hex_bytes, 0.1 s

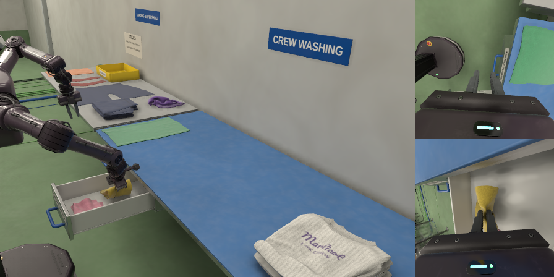R -402 857 1438, -18 78 60, 50 59 -63, 8. L -696 637 1781, 12 99 8, 83 -14 54, 25. Base. Camera 1629, 1 39 92, 100 -2 0

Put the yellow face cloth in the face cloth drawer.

7FD8947FD74A7FF7F7F3B800800800800800800C55800800800
